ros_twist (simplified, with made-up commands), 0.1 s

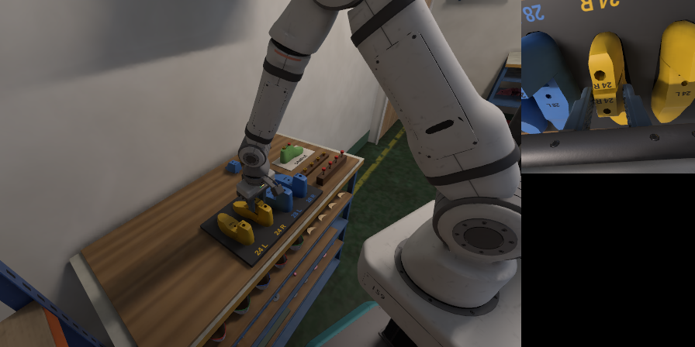R 251 -423 82, -3 -18 -98, 96 28 -8, 34. Base. Camera 462 78 589, -34 -74 -58, -88 47 -8

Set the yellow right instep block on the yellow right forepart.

twist: {linear: {x: 0.002, y: 0.001, z: -0.020}, angular: {x: 0.00, y: 0.00, z: 0.00}}
gripper: {position: 0.019}
cmd_vel: {linear: {x: 0.000, y: 0.000}, angular: {z: 0.00}}
